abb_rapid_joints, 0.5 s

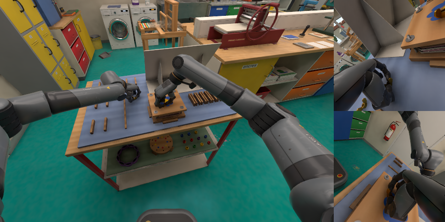R joints 64 33 -48 81 97 -80 -54, 584 9 74, 1 0 -100, -28 96 0, 1, tips 16 33 106, 25 56 108, 6 44 70, -13 40 62. L joints 70 59 -84 88 65 -36 32, 706 191 11, 4 5 -100, -90 43 -2, 1, tips 17 -34 107, 25 -57 108, 6 -45 63, -14 -42 56. Torso joints 566. Base. Head 0 47. Camera 129 -1 521, 68 -1 -73, -1 -100 0
T_ROB_R: MoveAbsJ [64.0,32.5,-48.3,80.5,97.5,-80.2,-53.7], vmax, fine, tool0;
T_ROB_R: g_MoveTo 0.7;
T_ROB_R: Set_thumb [16.1,32.5,106.5];
T_ROB_R: Set_index [24.8,55.8,108.1];
T_ROB_R: Set_middle [5.6,43.6,70.5];
T_ROB_R: Set_ring [-13.2,40.4,62.1];
T_ROB_L: MoveAbsJ [70.2,58.8,-84.3,87.6,64.5,-36.1,31.6], vmax, fine, tool0;
T_ROB_L: g_MoveTo 1.2;
T_ROB_L: Set_thumb [17.4,-33.6,106.5];
T_ROB_L: Set_index [24.9,-57.5,107.7];
T_ROB_L: Set_middle [5.6,-45.2,63.1];
T_ROB_L: Set_ring [-13.5,-42.4,56.4];
Set_torso [566.3];
Set_base [0.0,0.0,0.0];
Set_head [-0.5,46.9];

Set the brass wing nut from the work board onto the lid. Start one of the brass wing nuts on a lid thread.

T_ROB_R: MoveAbsJ [65.9,34.0,-46.4,80.4,97.0,-80.1,-48.3], vmax, fine, tool0;
T_ROB_R: g_MoveTo 0.2;
T_ROB_R: Set_thumb [18.2,35.6,105.8];
T_ROB_R: Set_index [24.7,51.8,106.4];
T_ROB_R: Set_middle [5.6,43.7,64.6];
T_ROB_R: Set_ring [-13.3,41.4,57.2];
T_ROB_L: MoveAbsJ [70.2,58.6,-84.4,87.4,64.6,-36.0,31.5], vmax, fine, tool0;
T_ROB_L: g_MoveTo 0.0;
T_ROB_L: Set_thumb [18.6,-41.7,103.3];
T_ROB_L: Set_index [24.0,-50.0,104.1];
T_ROB_L: Set_middle [5.6,-44.9,63.7];
T_ROB_L: Set_ring [-13.3,-41.6,56.8];
Set_head [-0.3,46.9];
